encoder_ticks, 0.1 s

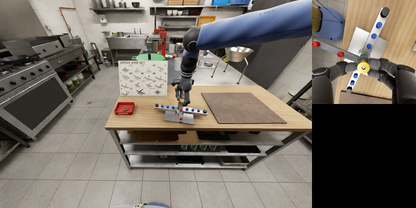R joints 121 29 -113 114 -73 21 157, 685 -96 978, 0 -1 -100, 96 27 -1, 24, tips 0 -28 159, 15 19 160, -15 20 160. Torso joints 585. Base. Camera 140 6 1410, 75 9 -65, 12 -99 0
3420,2381,764,3343,1214,2290,3830,24,0,-28,159,15,19,160,-15,20,160,585,0,0,2048

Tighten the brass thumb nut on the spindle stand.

3434,2379,745,3344,1236,2297,3582,33,0,-32,159,15,26,160,-15,27,160,585,0,0,2048
